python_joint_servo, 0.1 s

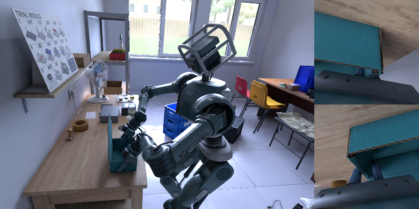R joints 69 30 -96 111 -148 76 -95, 477 -62 48, 56 7 -82, -10 100 2, 27. L joints 73 39 -106 116 28 -75 98, 461 141 25, 57 6 -82, -8 100 1, 9. Torso joints 358. Base. Camera 370 893 703, -10 -92 -38, -99 9 6
right.servo_j([1.197, 0.525, -1.668, 1.933, -2.581, 1.319, -1.658])
right.gripper.move(0.027)
left.servo_j([1.271, 0.676, -1.859, 2.023, 0.495, -1.312, 1.715])
left.gripper.move(0.009)
torso.move(0.358)
base.move(0.000, 0.000, 0.000)

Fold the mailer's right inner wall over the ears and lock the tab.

right.servo_j([1.183, 0.490, -1.691, 1.883, -2.614, 1.350, -1.641])
left.servo_j([1.261, 0.671, -1.868, 2.011, 0.479, -1.306, 1.718])
left.gripper.move(0.007)
